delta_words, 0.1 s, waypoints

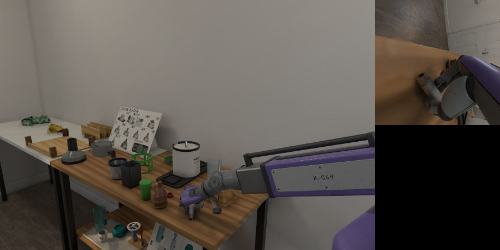R 10 577 911, 4 85 53, -100 0 7, 19, tips 15 29 123, 24 62 123, 6 63 123, -9 32 78, -19 32 71. Base. Camera 596, 0 25 97, 100 1 0

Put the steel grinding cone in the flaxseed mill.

R up 1 tipaway 0 close 16t501513495i499494499m500494497r500500498l501500499 B499500500
